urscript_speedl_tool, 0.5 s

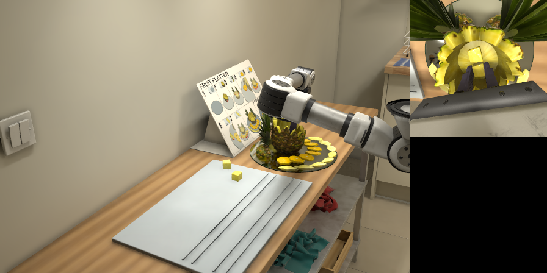R 293 648 1509, -15 99 4, 28 1 96, 25. Base. Camera 718, -2 39 92, 100 4 0

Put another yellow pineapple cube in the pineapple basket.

speedl(in_tool([0.007, 0.000, -0.043, 0.00, 0.00, 0.00]), a=5)
rq_move(187)
set_base([0.000, 0.000, 0.000])
